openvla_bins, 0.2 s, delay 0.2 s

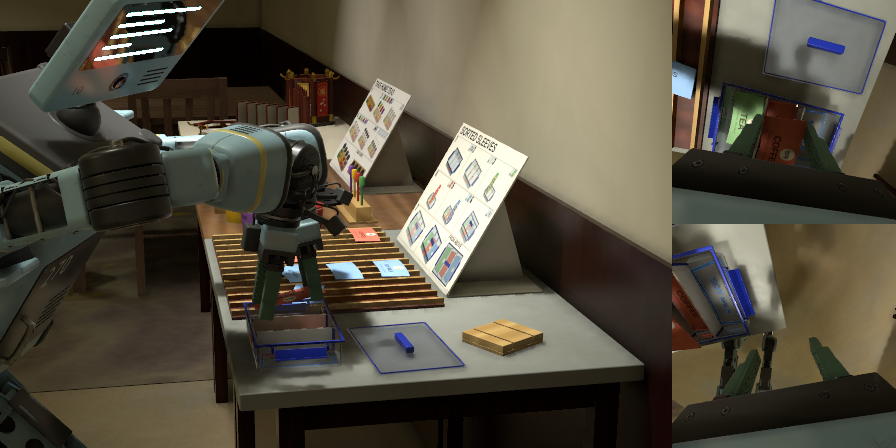R -105 115 1536, -18 97 19, 19 22 -96, 68. L -39 103 1725, 19 95 25, 20 21 -96, 56. Base. Camera 625, 0 -97 -25

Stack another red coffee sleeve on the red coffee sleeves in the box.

128 128 128 128 128 128 158 129 140 131 128 130 128 125 128 128 128
